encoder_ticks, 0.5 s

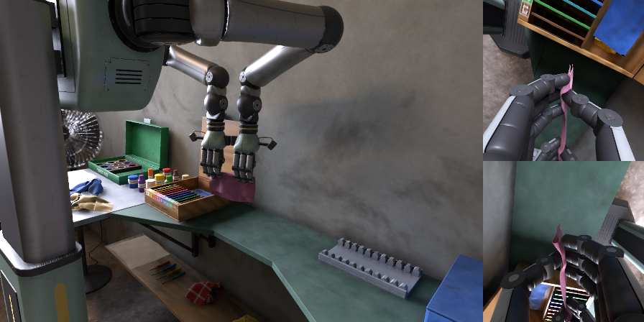R joints 92 28 -113 109 -69 -4 -26, 451 -126 164, -3 -1 -100, -96 -28 3, 0, tips 0 -8 142, 23 7 145, 0 8 146, -23 5 145. L joints 89 8 -109 102 -71 -3 19, 418 -13 163, -3 0 -100, 96 26 -3, 0, tips 0 7 144, 23 -1 145, 0 -10 148, -23 -3 145. Torso joints 886. Base. Camera -291 -731 454, 74 63 -24, 65 -76 2
3099,2370,761,3290,1262,2004,1747,0,0,-8,142,23,7,145,0,8,146,-23,5,145,3065,2143,807,3214,1241,2010,2261,0,0,7,144,23,-1,145,0,-10,148,-23,-3,145,886,0,0,2048

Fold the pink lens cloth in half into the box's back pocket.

3082,2310,789,3299,1245,1979,1884,0,0,-6,141,23,8,145,0,4,145,-23,5,145,3080,2220,791,3289,1249,1986,2190,1,0,2,142,23,-2,145,0,-1,144,-23,-1,145,886,0,0,2048
